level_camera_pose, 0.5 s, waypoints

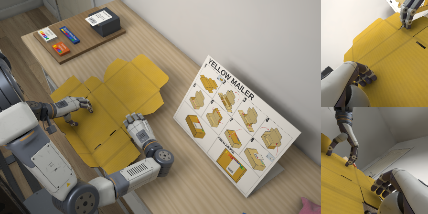R -105 999 732, -21 63 74, -53 -71 45, 42, tips 15 19 124, 21 75 125, 4 76 125, -12 76 122, -27 78 109. L -312 1028 806, 31 92 22, -71 38 -59, 62, tips 15 -9 124, 21 -86 125, 4 -87 125, -12 -87 122, -28 -89 109. Base. Camera 1907, 0 77 64, 100 0 0
R474750433479563574447429545042t500500500i500500500m500500500r500500500l500500500 L422757451531592522429538441062t500500500i500500500m500500500r500500500l500500500 B500500500

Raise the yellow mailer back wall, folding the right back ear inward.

R475750434478564574447429546042i500499500 L422760452530593522429537441073t499511500m500500501
